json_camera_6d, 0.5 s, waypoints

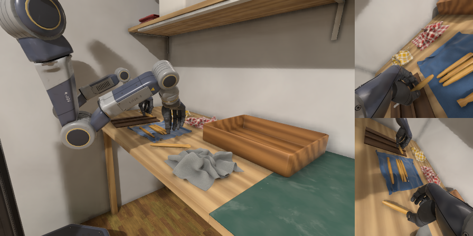R -29 40 727, -1 96 27, 20 -27 94, 28, tips 15 26 124, 21 68 125, 4 68 126, -13 69 122, -27 71 109. L -170 -26 1038, -2 96 28, -83 14 -53, 7, tips 17 -35 124, 23 -57 126, 4 -57 125, -12 -56 122, -27 -54 109. Base. Camera 1070, 1 -96 -27
{"right": {"position": [-0.029, 0.040, 0.727], "rotation": [-0.980, -0.060, 0.189, 0.198, -0.265, 0.944], "gripper": 0.028, "thumb": [0.015, 0.026, 0.124], "index": [0.021, 0.068, 0.125], "middle": [0.004, 0.068, 0.126], "ring": [-0.013, 0.069, 0.122], "little": [-0.027, 0.071, 0.109]}, "left": {"position": [-0.170, -0.026, 1.038], "rotation": [0.550, 0.246, -0.798, -0.835, 0.141, -0.532], "gripper": 0.007, "thumb": [0.017, -0.035, 0.124], "index": [0.023, -0.057, 0.126], "middle": [0.004, -0.057, 0.125], "ring": [-0.012, -0.056, 0.122], "little": [-0.027, -0.054, 0.109]}, "base": [0.000, 0.000, 0.000]}

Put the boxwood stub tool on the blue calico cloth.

{"right": {"position": [-0.029, 0.040, 0.727], "rotation": [-0.980, -0.060, 0.188, 0.197, -0.265, 0.944], "gripper": 0.028, "thumb": [0.015, 0.025, 0.124], "index": [0.021, 0.069, 0.125], "middle": [0.004, 0.068, 0.126], "ring": [-0.013, 0.069, 0.122], "little": [-0.027, 0.071, 0.109]}, "left": {"position": [-0.113, 0.002, 0.961], "rotation": [0.525, 0.267, -0.808, -0.850, 0.133, -0.509], "gripper": 0.000, "thumb": [0.017, -0.062, 0.112], "index": [0.020, -0.040, 0.119], "middle": [0.005, -0.051, 0.122], "ring": [-0.012, -0.051, 0.121], "little": [-0.027, -0.054, 0.109]}, "base": [0.000, 0.000, 0.000]}
